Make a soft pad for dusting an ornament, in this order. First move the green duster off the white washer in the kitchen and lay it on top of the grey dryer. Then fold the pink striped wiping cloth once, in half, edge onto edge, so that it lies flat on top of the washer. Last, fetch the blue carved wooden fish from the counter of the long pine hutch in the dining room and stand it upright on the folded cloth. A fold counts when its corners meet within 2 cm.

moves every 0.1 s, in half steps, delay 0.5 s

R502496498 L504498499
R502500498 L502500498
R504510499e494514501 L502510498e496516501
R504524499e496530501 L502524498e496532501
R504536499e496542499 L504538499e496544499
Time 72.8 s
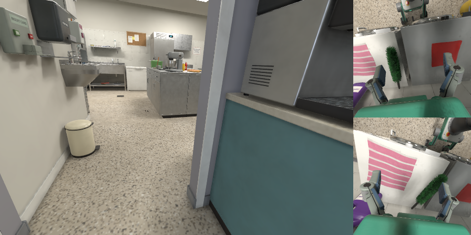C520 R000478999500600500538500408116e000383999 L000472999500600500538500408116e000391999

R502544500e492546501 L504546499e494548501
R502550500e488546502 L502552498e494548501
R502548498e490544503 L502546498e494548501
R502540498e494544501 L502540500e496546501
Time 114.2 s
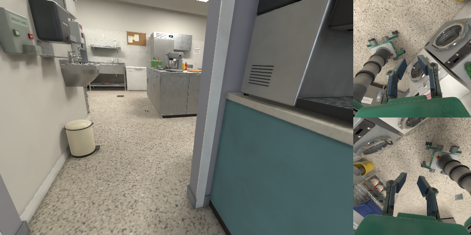C520 R000481999496599487532513594028e000379999 L000481999495599487469486406028e000388999

B500500590
B500500591
B500500591
B500500590
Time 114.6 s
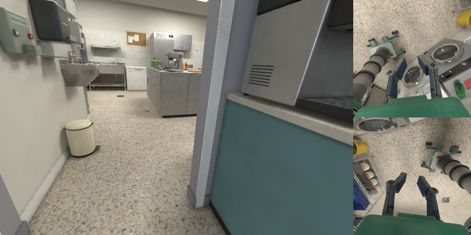C520 R000481999500599487506513599028e000379999 L000481999499599486494486401028e000388999

B500500590
B500500589
B500500588
B500500587
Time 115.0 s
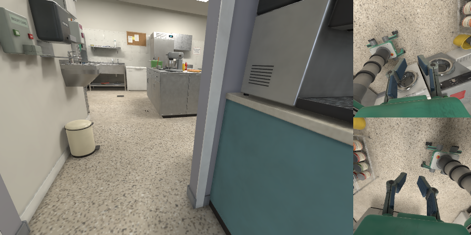C520 R000481999503599487480513597028e000379999 L000481999503599486520486403028e000388999

B500500585
B500500585
B500500583
B500500581
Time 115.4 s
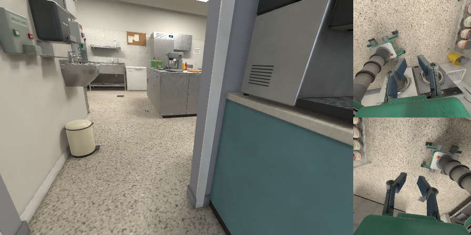C520 R000481999507599488453513587028e000379999 L000481999506599487548486413028e000388999

B500500578
B500500575
B500500574
B500500572
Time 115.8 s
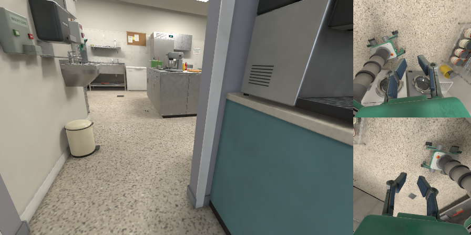C520 R000481999509599490435513575028e000379999 L000481999509599489565486426028e000388999

B500500569
B500500565
B500500563
B500500560
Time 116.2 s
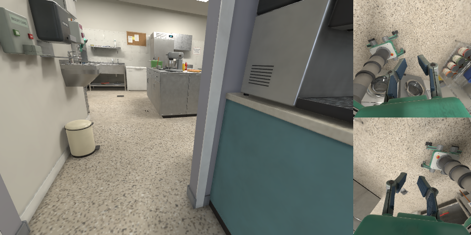C520 R000481999511599492420513558028e000379999 L000481999511599491581486442028e000388999

B500500557
B500500553
B500500550
B500500545
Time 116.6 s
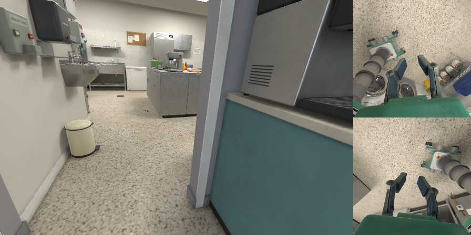C520 R000481999512599495410513541028e000379999 L000481999513599494590486460028e000388999

B500500542
B500500539
B500500535
B500500530
